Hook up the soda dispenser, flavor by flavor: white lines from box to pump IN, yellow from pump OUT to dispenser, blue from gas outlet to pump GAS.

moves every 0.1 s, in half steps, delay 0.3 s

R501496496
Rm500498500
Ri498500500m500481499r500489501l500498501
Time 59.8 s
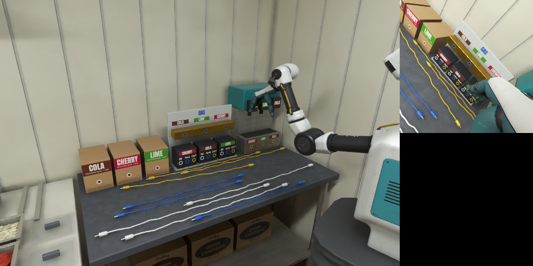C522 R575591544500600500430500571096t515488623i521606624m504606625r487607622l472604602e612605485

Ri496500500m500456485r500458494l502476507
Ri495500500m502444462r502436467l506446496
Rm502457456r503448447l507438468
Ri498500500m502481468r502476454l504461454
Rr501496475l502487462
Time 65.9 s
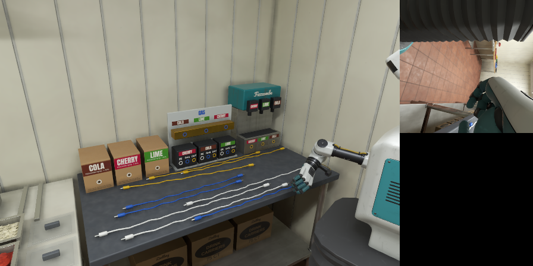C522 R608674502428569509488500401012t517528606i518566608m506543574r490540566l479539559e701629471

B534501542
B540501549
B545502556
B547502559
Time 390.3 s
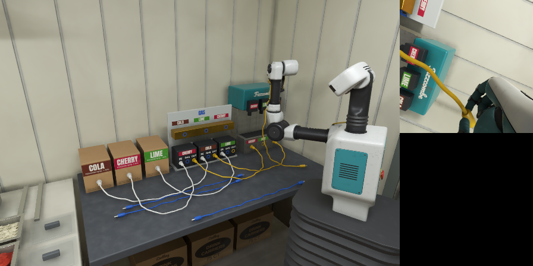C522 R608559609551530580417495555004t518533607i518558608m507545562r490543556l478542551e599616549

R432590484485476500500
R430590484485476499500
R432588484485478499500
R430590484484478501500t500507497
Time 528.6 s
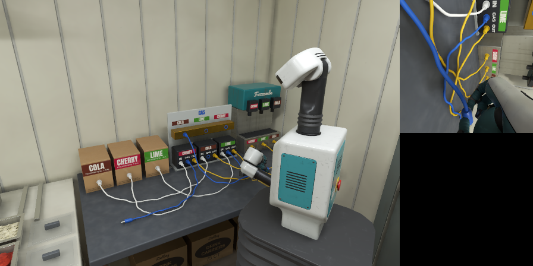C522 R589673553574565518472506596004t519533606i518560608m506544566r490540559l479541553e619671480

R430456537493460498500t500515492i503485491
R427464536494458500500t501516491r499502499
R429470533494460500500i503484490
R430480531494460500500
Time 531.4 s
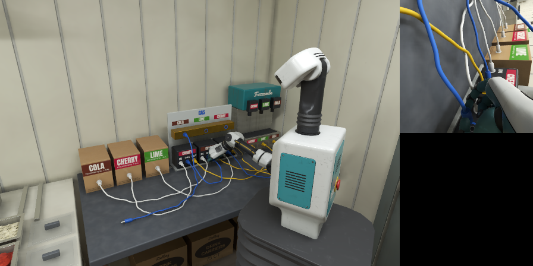C522 R519684600478576561411510455004t518533606i520559608m506545563r490543556l478542551e595651518

R502496499500498500500
hold
R500494500
R496496501
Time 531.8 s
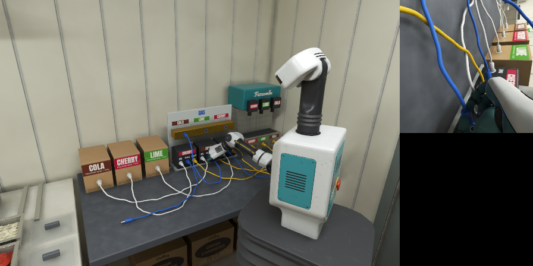C522 R519684600478576562411510455005t519533606i518559608m506546562r490543555l478542550e595651518

R495496504
R494496506
R495496506
R494496506501500502500
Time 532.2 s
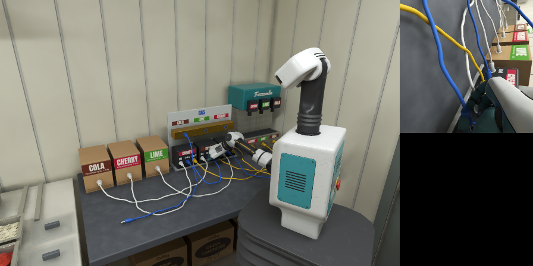C522 R519684600477576561412510454005t520533606i518559608m506546562r490543555l478542550e595650519

R495496506
R495496506
R495494504t499507497
R493494504
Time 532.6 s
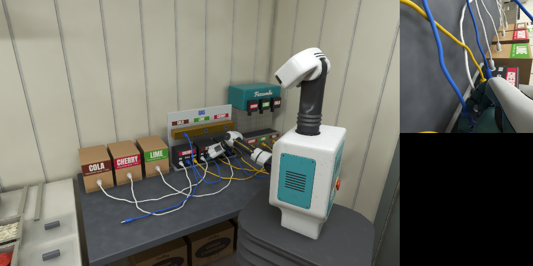C522 R518684602477576561412510454005t520533606i518559608m506546562r490543555l478542550e592649520

R495496506
R496496508
R498496507
R498496507t499508496i501492496
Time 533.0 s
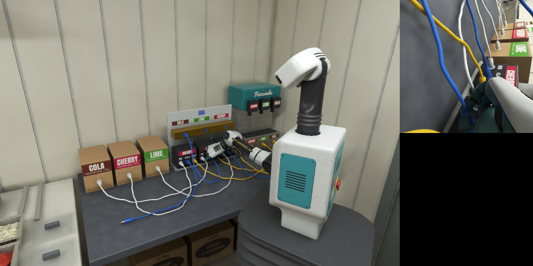C522 R517684604476575561412510454005t519533607i518559608m506546562r490543555l478542550e590648520

R499498509t500509496i502491496
R497496509t500511495i502489495
R501496497500500500500t500512494i502488494
Rt501513493i502487493
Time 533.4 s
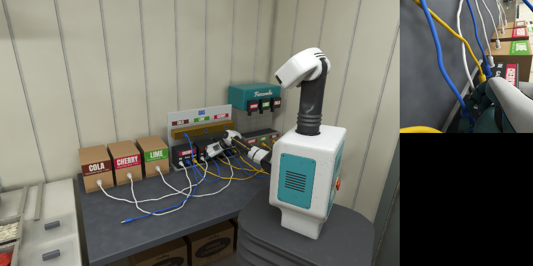C522 R516684605476576561412510454005t518533607i518559608m506546562r490543555l478542550e588647521

R503498497
hold
hold
hold
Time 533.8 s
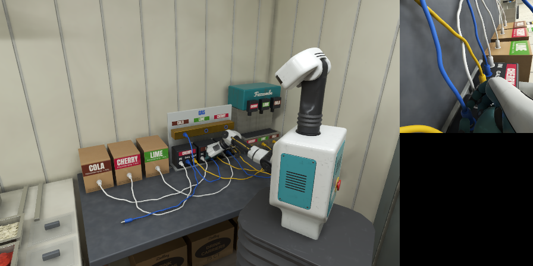C522 R516684605476576561412509454005t518533606i518559608m506546562r490543555l478542550e588646521

Rt501511495i501489494
Rt500508496i500492495
R502496499504500501500
R501496504510500505500t501509496i501491495
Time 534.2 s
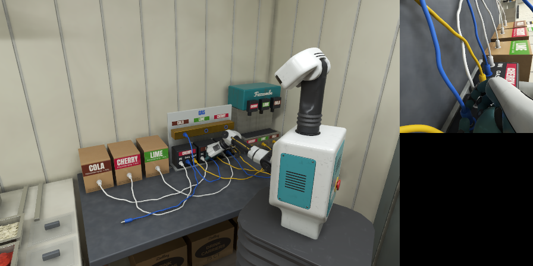C522 R516684606476576561412510454005t518533606i520559608m506546562r490543555l478542550e588646521

R500496506515498508500t501510495i502489494
R499496509518498509500t501512494i502487493
R497496511515498508500t501514493i503486492
R498494513510500505500t501515492i503485491
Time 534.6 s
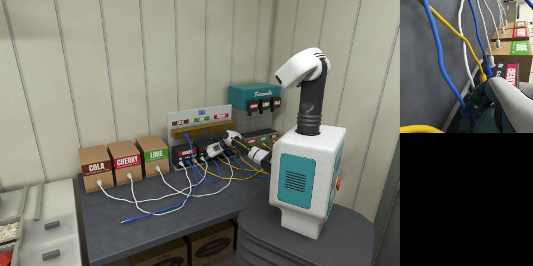C522 R516684606475574563412510454005t518533606i518560608m506546562r490543555l478542550e589647521

R496494514t501517491i503483490
R496496514i503483490
R497498511503500501500
hold
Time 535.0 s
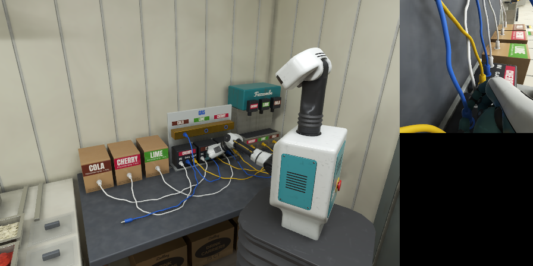C522 R516684606471567569412510453005t519533606i518560608m506546562r490543555l478542550e592649519

R497498509
hold
hold
R499498504
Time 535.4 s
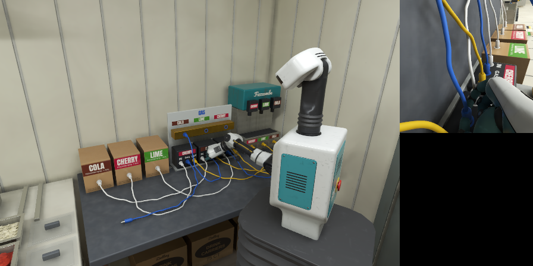C522 R516684607471566569412510453004t518534606i520560608m506546562r490543555l478542550e592649520

R500498500
R501496497
hold
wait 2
Rt501509496i501490495
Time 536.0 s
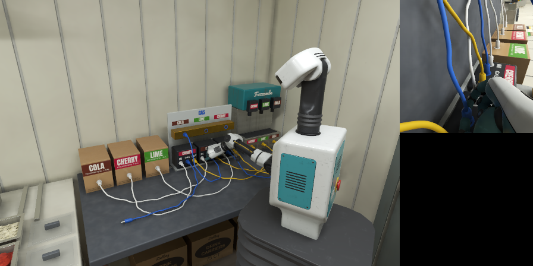C522 R516684607471566570412510453004t518534606i520560608m506546562r490543555l478542550e592649519

Rt501500500i500499500
Rt500497501i500502500
Rt500495501i500504500
Rt500494500i499506499m500499503r500499502l500499501
Rt500493500i499506499m500498507r500498506l500499503
Rt501493500i499506499m500498507r500499504l501498506
Rt502493501i498506500m500499507r500499507l501499504
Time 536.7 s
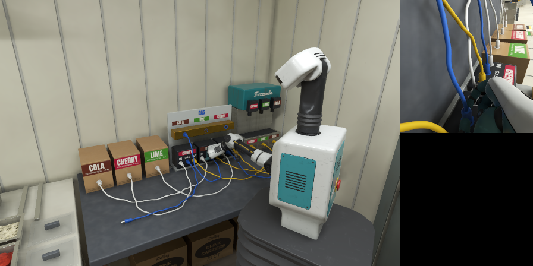C522 R516683607471566570412510454006t517533607i520561609m506546562r490543555l478542550e593650519

R497500499t502495501i498505501m500500505r500499505
Ri497505502m500500504l500500502
Rt503497500i497505502r500500502
Rt503498500r500500502
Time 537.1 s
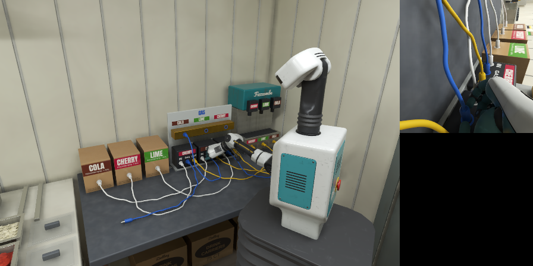C522 R516683607471565570412511454012t516527606i519565606m506543570r490542561l478540555e593649519

Rl500500502
R497500497
R498502488t503499501m500500501
R503504476496502501500l501500501
R506508467t504500500i498504502
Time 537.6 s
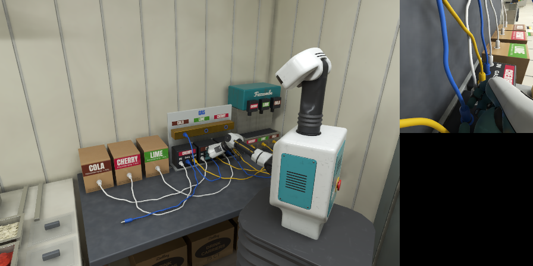C522 R516683607471565570412511453014t516526605i517566607m506543574r490541566l478539558e593649519

R507506468t503501500
R505500475t502502501i498501501
Rt501502501
Rt501503501i499500500
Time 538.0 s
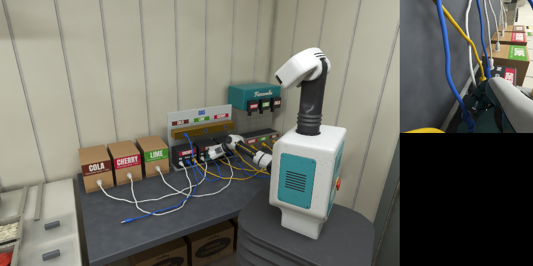C522 R517684603471566569412510454016t518525606i517569609m506543574r490541566l479539559e596651518

R499498496t500502500i499499499
Rt499504499i500494499
Ri501494499
Ri501494499
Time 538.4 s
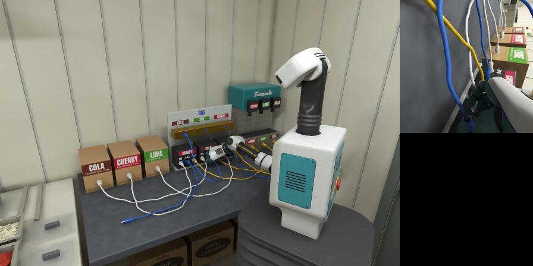C522 R518684601471566569412509454014t519527607i517568609m506543574r490541566l479539559e598653517

Rt499502500i501494500
hold
Rt499502500i500495500
Rt500503500i501494500
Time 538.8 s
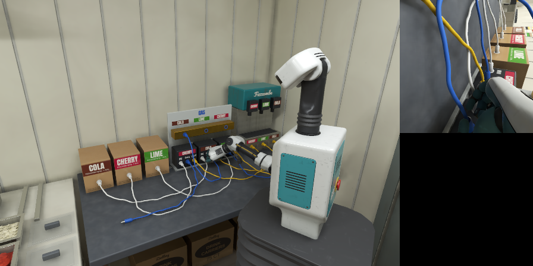C522 R518685601471566569412509454007t518531606i518562608m506543574r490541566l479539559e598653516

Rt500503500i501494500
Rt500504500i501494499
Rt500504500i501495499
Ri501495498
